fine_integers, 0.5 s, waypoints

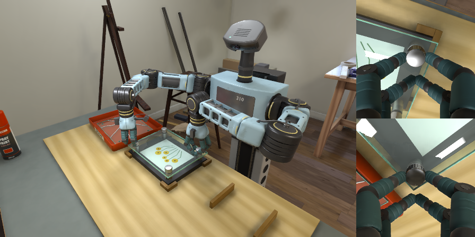R 513 -249 82, 0 0 -100, 59 81 0, 22, tips 18 -19 131, 19 19 131, -19 5 126, -19 -6 127. L 347 1 82, 0 0 -100, -28 96 0, 21, tips 19 19 130, 19 -19 131, -19 -6 127, -19 5 127. Base. Camera 871 495 613, -58 -67 -47, -75 66 -2
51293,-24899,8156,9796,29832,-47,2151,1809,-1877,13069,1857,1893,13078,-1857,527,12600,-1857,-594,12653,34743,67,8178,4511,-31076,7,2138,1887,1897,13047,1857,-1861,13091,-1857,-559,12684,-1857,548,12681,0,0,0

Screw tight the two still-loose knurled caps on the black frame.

51665,-24072,8208,2300,31340,-25,3771,1808,-2771,13098,1857,2755,13111,-1857,1973,12896,-1857,-2019,12948,34266,816,8337,11805,-29170,34,3875,1817,2880,13080,1857,-2790,13065,-1857,-2092,12944,-1857,2097,12924,1,-5,1
